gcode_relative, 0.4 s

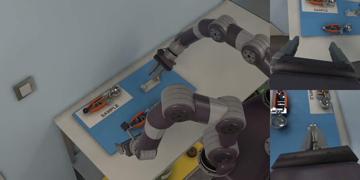R 606 -30 83, 19 70 -69, 97 -1 26, 18. L 369 323 172, 64 -21 -74, -26 -97 5, 94. Base. Camera -239 803 1446, 48 -41 -78, -68 -73 -3

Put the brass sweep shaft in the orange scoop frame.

T1 G91 G1 X1.1 Y3.9 Z-4.2 A0.0 B0.0 C-0.2 S18.0
